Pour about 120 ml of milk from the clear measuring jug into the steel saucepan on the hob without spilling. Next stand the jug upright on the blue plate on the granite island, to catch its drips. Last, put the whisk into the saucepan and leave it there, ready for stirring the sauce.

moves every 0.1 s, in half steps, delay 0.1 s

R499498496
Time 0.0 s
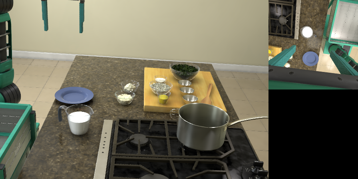C525 R437604606500600500400500502128e359585640

R507504495
R514510493
R532524488502500499500
R548540484504500499500
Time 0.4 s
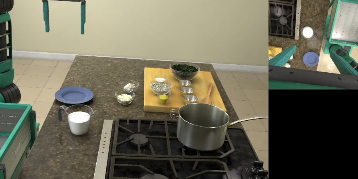C525 R439605606500600500400500501128e360585640

R565556480
R573566479
R577574482
R575578485500500500500
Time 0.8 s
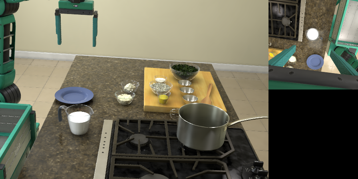C525 R453618602500600501400500502128e367585637

R570580487498502501500
R568586488494502502500
R557578492492500501500
R549568494490500502500
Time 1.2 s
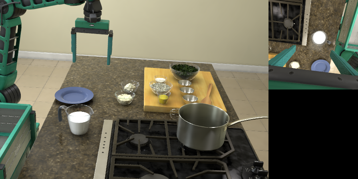C525 R468636600498600499400498502128e376587634

R535554498491500499500
R530546500493500498500e529506526
R519536499494502500500e533506531
R517536500493500503500e539508543
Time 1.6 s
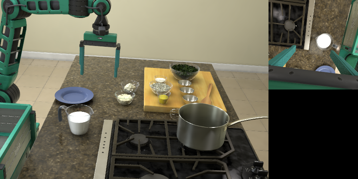C525 R474648600498600492400498503128e382588636

R513534506493500503500e538510556
R510532503493500503497e540512566
R504534505493500503500e543516580
R501536508490500502500
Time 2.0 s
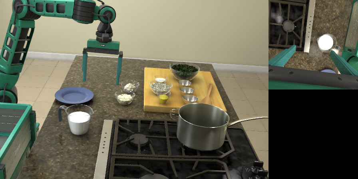C525 R476657602496599485400497503128e391590644

R499538509488500502494
R494540513484500504500
R492542512482500504500
R485546518478500504496e518558658
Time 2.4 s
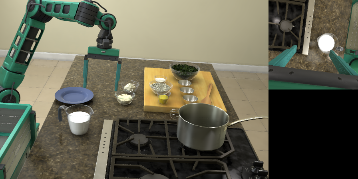C525 R475666605495597476400495503122e400596664

R475552520472500504500e499572675
R466554528465500504497e479586685
R459552528461498504500e467600685
R454544526461498504497e462616674
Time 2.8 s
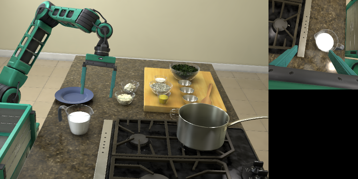C525 R470676611493591459400494504115e402609695

R450540527460498502500
R452534520462496501497
R454530519462494501500
R458526513461494499500
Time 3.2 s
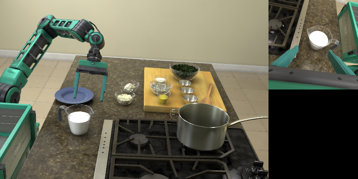C525 R459685617494574433400494502109e396633726

R464520507461494498500
R472516500464492494500
R481512494466490494500e446644563
R489506487470490494500e455628546
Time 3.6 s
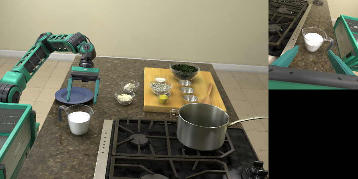C525 R452689619501553415400497497109e387663745

R497502486479492495500e466592530
R500500489488494496500e471560519
hold
hold
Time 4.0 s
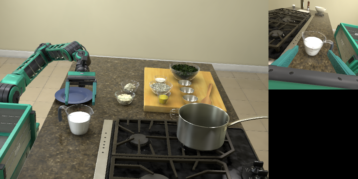C525 R452689617507541409400500492109e383680751

R501500497500500500500
hold
R502502495
R501506487
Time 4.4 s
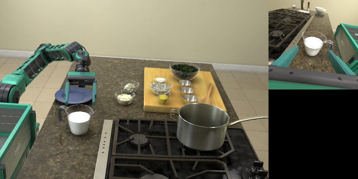C525 R452690617507541409400500492109e383681751

R502514476
R502524461
R504530447500502500500
R505530438e538526492
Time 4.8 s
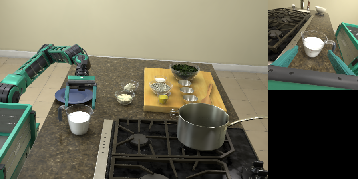C525 R452693611507541409400500493109e387681750

R506530436e541526491
R504526437e537522490
R503522445e527518492
R503516463e512518498
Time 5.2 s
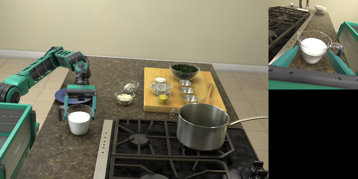C525 R453699598506540409400500493109e400682746

R502510476
hold
hold
R501500497500500500460
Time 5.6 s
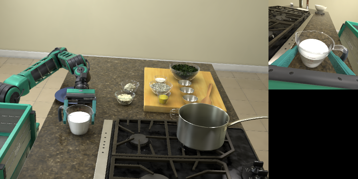C525 R453701594506540409400500493109e405683744

R501500497500500500460
R501500497500500500460
hold
R499500498500500500490
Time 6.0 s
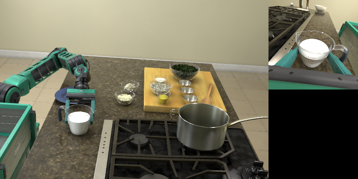C525 R454701594506540409400500493097e405683744

R499500498500500500490
R499500498502500499490
hold
hold
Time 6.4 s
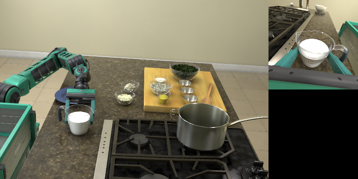C525 R454701594506541409400500493097e405683744

hold
R499494498
R501486497
R505468496500500500500
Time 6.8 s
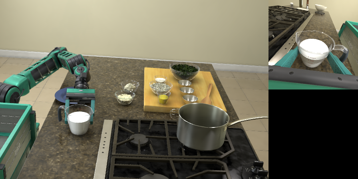C525 R453701594506541409400500493097e405682744

R509452495498498501500
R519432493498494501500e481482505
R529418491500490500500e485472501
R542412487500486500500
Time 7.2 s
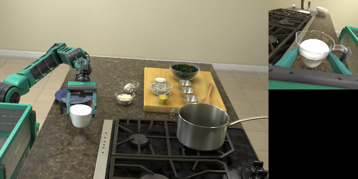C525 R456690593509541409400500490097e405676742

R556412484497480499500
R570418480497476499500
R580424479497474499500e504456482
R587436476500476500500e512462476
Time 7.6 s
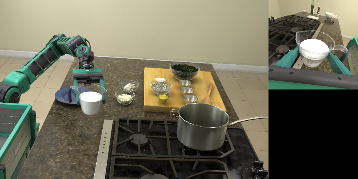C525 R467674591520541411402500478097e407661737

R596444477500474500500e516462473
R602454475499474498500
R604462474497474499500
R605468474498474501500e525474465
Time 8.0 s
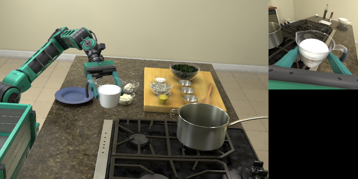C525 R490662585538541417409500458097e414649727

R604474476498474501500e529478464
R608478475499474503500e532482460
R608482475497474503500e535484455
R608488475498474505500e536488454
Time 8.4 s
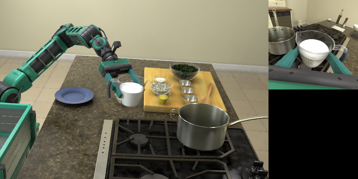C525 R512656580552542425418498443097e422640714

R607490477496474508500e538492452
R607494477495476510500e539496449
R609496478493476511500e540502447
R607498479493476511500e542506446
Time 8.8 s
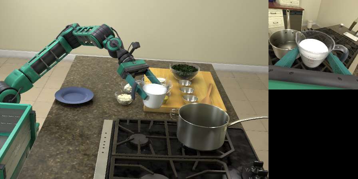C525 R535655575561544434430491429097e433635698

R607498479493476511500e542510442
R599500480493478509500
R595504480494482507500
R578504481497486503500
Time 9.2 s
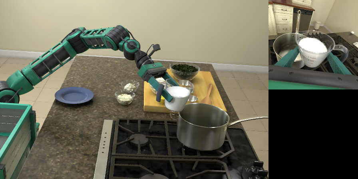C525 R557654571568546442443482420097e443635681

R557504487499490503500
R537500490
R521500494
R511500496
